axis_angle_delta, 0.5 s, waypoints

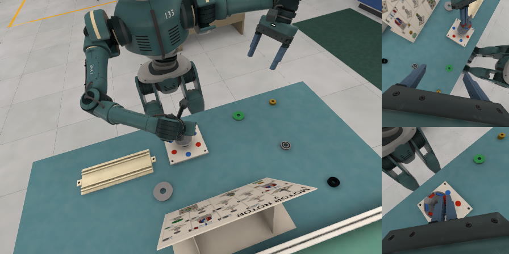R 441 2 962, -55 33 -77, 50 87 1, 6. L 412 302 1158, 13 -40 -91, -95 -31 0, 90. Base. Camera 935 -53 1591, -61 9 -79, 28 95 -11

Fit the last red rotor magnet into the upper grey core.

right position: 0.0 0.0 -1.3; gripper: 0.0
left position: 0.0 -0.1 0.0; rotation: -0.98 0.09 0.15 0.4; gripper: 8.9
base: 0.0 0.0 0.0
